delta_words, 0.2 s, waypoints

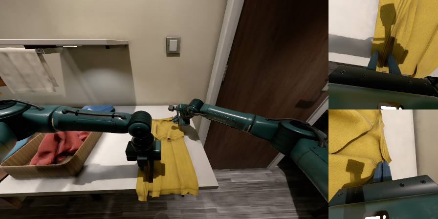R 65 399 536, -35 75 57, -7 -62 78, 3. L -66 405 243, 0 100 0, 100 0 1, 27. Base. Head -1 31. Camera 428, 0 52 85, 100 0 0

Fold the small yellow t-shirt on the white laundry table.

R right 0 close 2 L down 1 tipaway 0 B500500500
